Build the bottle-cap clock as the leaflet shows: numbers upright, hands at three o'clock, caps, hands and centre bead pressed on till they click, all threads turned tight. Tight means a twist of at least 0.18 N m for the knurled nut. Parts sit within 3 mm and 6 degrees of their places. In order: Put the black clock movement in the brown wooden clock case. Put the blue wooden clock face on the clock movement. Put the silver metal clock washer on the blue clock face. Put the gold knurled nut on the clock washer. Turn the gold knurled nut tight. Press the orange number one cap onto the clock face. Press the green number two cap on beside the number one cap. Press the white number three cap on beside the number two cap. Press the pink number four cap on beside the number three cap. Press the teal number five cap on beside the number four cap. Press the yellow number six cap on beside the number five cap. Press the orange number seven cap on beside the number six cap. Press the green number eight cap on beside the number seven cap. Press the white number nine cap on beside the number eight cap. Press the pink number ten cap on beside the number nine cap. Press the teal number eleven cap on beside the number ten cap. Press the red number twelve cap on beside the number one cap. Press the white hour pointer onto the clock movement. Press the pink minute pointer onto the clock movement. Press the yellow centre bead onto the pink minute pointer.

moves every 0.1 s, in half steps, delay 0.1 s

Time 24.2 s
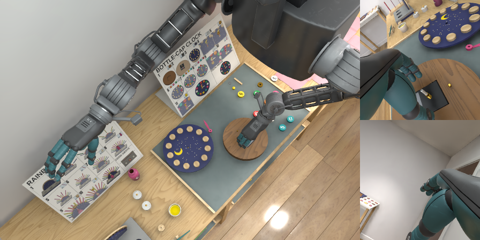C566 R422698304460567437457426448096t515488623i521606624m504606625r487607622e457741418 L551844378496600503571501570067t515494624i521413625m504412625r488412622e655762395

Lt501503500i499496500m500509498r500504500
Lt501509500i497489500m500526486r500520493
Lt500514499i495485499m501540464r501541474
Lt500514498i495487498m502531457r502541452
Lm502515470r500524455
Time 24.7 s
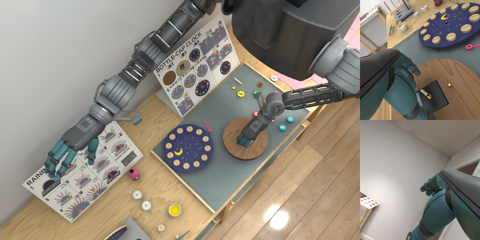C566 R422698304460567437457426448096t515488623i521606624m504606625r487607622e457741418 L551844378496600503571501570067t515505624i517398625m505449599r490446604e655762395

Lt500505499m501503489
Lm500501494r501500492
Lm500501495r501499497
hold
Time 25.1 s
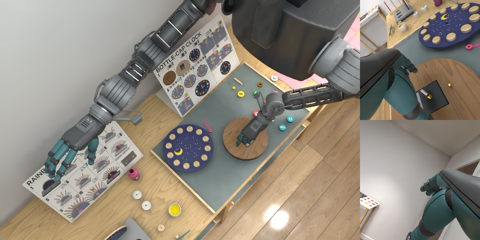C566 R422698304460567437457426448096t515488623i521606624m504606625r487607622e457741418 L551844378496600503571501570072t515513623i515394624m506456577r490460568e655762395

hold
hold
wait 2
L496482498t500487502i500512502
L490466497500506500500t500483500i500517500
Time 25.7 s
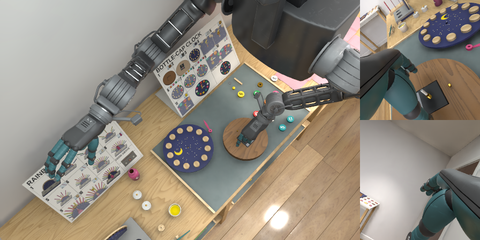C566 R422698304460567437457426448096t515488623i521606624m504606625r487607622e457741418 L551844378496600503571501570071t515512623i515395624m506457574r490459566e655762395

L463470490498524500500t500485498i500515497
L433484484494540502500t500489492i500512488
L413504477494550504500t501488484i501511484
L411522477494554504500t501490490i500506494e442558387
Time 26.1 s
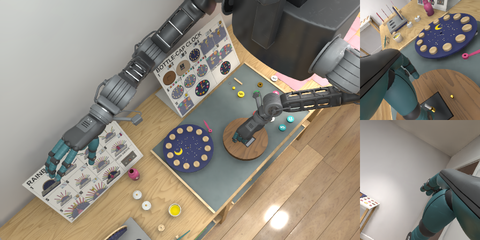C566 R422698304460567437457426448096t515488623i521606624m504606625r487607622e457741418 L540839376495600501584504555039t515492619i515418617m506457574r490459566e650769383

L413534477494554504500t499494499i500504499m500500498r500500499e431550380
L413536477496554506500t500499496i501501497m500499500r500501500
L415536477498552506500t500497498i501503497m500500499r500500499
L421534476498548506500t500492496i501507497m500500497r500500497
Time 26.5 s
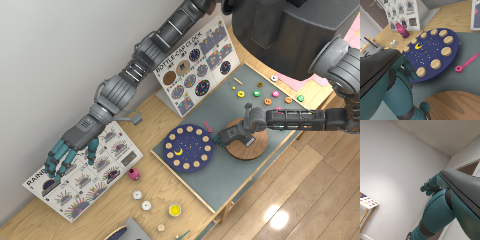C566 R422698304460567437457426448096t515488623i521606624m504606625r487607622e457741418 L522845371492600499598508519029t516484610i516423610m506456574r490460566e634778359

L437528482498538504500t499502501i499499500m500500501r500500501
L457518486500526504500t501496497i501503496m500500499r500500499
L480510493500514502500t501505498i500495499m500500502r500500502
L494504498i500497499
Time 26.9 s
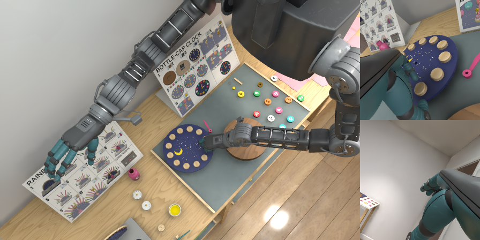C566 R421698304460567437457426448096t515488623i521606624m504606625r487607622e457741418 L510850368489599500599511496025t516481609i516426608m506456573r490460565e624779348

Lm500500502
hold
hold
L498504498
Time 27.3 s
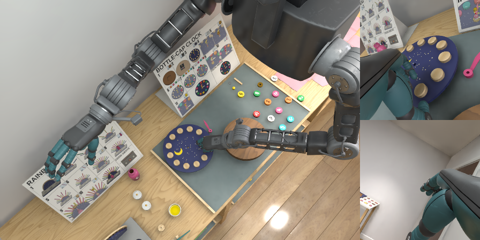C566 R422698304460567437457426448096t515488623i521606624m504606625r487607622e457741418 L509850368489599500599511494030t517484607i516423607m506457574r490460566e623779347

L498510498
L498512498
L500512500
L500512500
